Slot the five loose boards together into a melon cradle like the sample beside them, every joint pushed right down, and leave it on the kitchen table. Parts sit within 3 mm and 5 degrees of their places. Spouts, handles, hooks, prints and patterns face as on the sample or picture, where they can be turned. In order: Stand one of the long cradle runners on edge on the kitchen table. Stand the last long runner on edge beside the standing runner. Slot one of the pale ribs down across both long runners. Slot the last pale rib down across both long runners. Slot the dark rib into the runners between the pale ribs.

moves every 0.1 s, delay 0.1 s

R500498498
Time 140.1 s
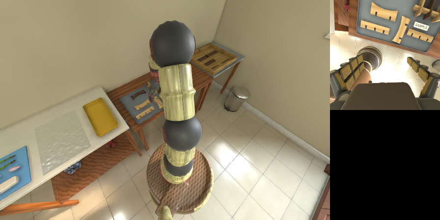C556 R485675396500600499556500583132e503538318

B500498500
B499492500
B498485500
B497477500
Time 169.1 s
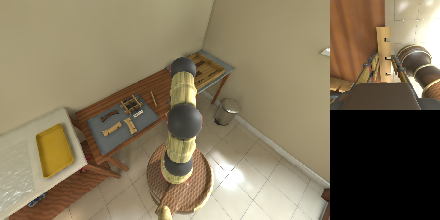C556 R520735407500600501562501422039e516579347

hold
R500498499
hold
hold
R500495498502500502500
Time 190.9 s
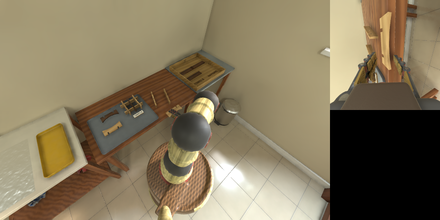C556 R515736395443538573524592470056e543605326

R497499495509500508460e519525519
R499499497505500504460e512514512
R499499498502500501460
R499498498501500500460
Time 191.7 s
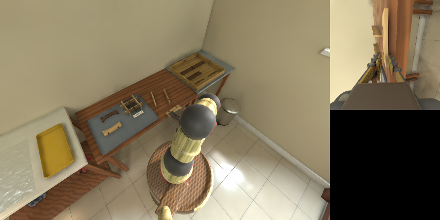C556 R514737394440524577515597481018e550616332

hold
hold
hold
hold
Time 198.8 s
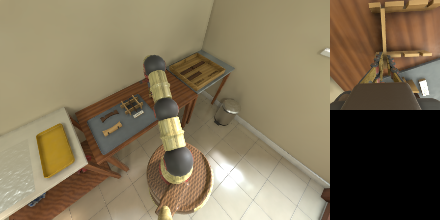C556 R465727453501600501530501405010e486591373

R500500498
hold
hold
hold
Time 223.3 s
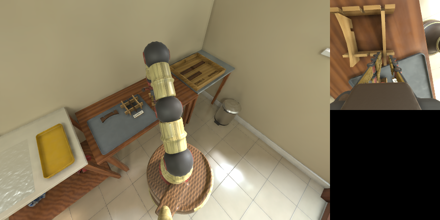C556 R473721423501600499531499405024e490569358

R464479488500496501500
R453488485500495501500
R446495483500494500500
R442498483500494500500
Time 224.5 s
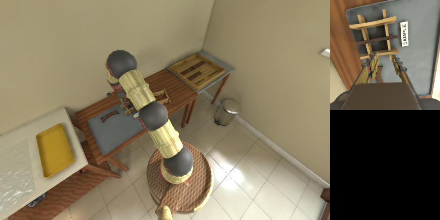C556 R408712405501600500553500415045e457571344

R444498483500496501500
R446500484500496501500
R451505485500496501500
R462514488
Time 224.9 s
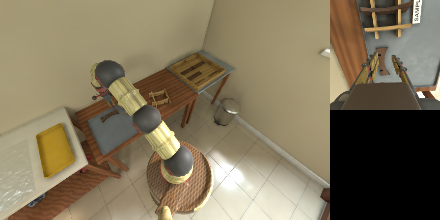C556 R383712398501600500559500419045e444579339

R474522491500498501500
R486528496
R496529499
R501523500
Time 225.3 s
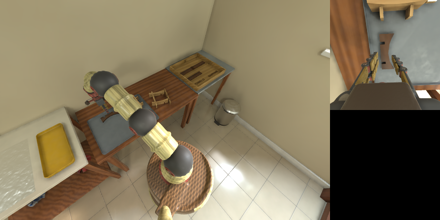C556 R370723395501600500561499421045e436592339

R502514500
R501505500
hold
hold
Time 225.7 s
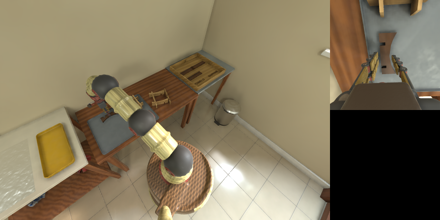C556 R370729394500600500561500421045e435594340

hold
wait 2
R502498500
hold
hold
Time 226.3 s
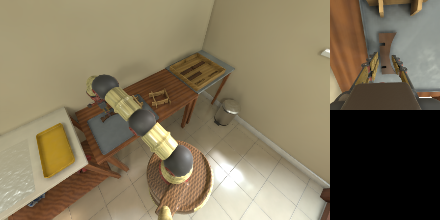C556 R371729395500600500561500421045e435594340

hold
R500502499
R500507499
R500510499
R501510499
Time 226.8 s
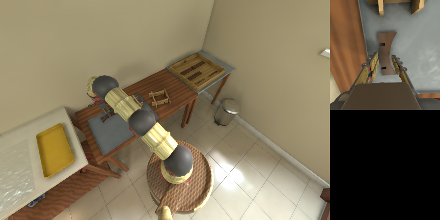C556 R370732395500600500561500421045e434596340

R501507499
R501504500
R501501500
hold
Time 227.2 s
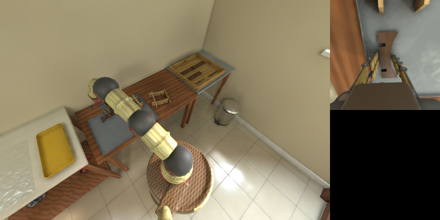C556 R370735395500600500561500421045e434598341

R501499499500500501481
hold
hold
hold
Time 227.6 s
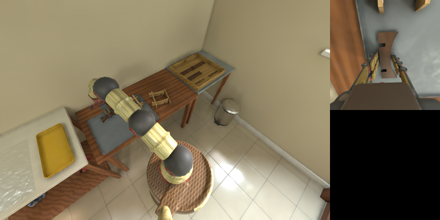C556 R370735394499600500561500421045e434598341

hold
hold
hold
hold
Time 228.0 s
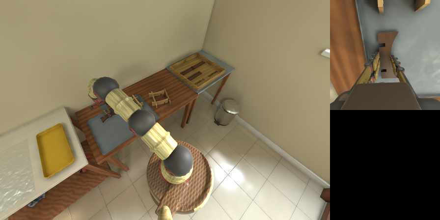C556 R370735394500600500561500421034e434598341

hold
hold
R501491500
R501481500
R502467499
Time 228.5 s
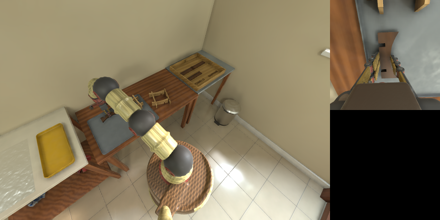C556 R370735394500600500561500421034e434598341

R506458499
R515456501500499500500
R526462502
R541475504499498499500
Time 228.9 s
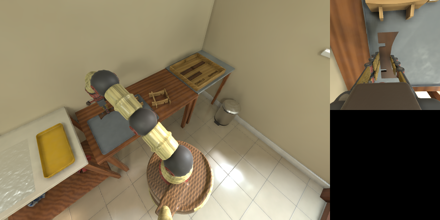C556 R375717395499600501562501421034e441581338

R553488505499497499500
R561496506500497499500
R564498506500497499500
R565500505
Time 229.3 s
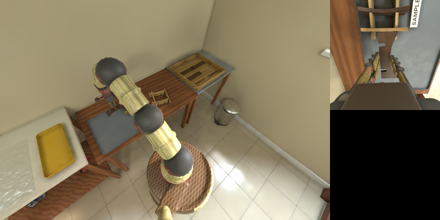C556 R398712397499600500565501424034e454570339

R565500505500498499500
R565500506
R565500505
R565500505
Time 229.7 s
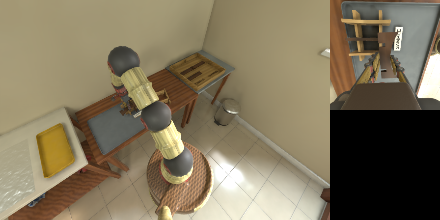C556 R426713400499600500567501426034e468562342

R565500505
R564499506
R564499505
R565500505500501499500
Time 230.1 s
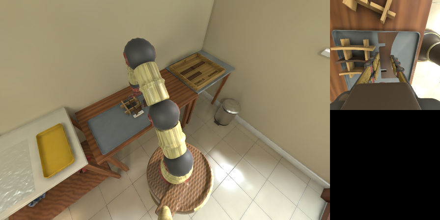C556 R454713402499600500567501426034e482558345

R565500505
R564500505500502499500
R564499506
R565499506500502499500
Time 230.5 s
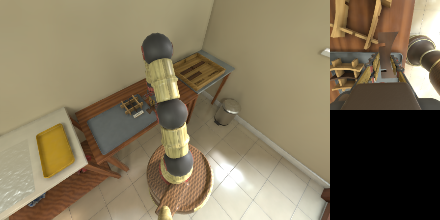C556 R478714404499600500566501424034e494557347

R564500505500503498500
R561503505
R555507505501502499500
R542516504
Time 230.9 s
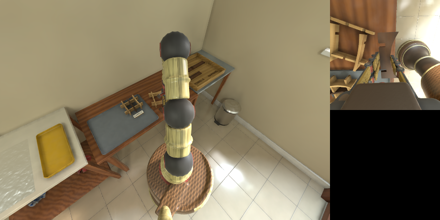C556 R505715406499600500563500422034e509557349

R529526502500501499500
R515532502
R505533501
R501525500
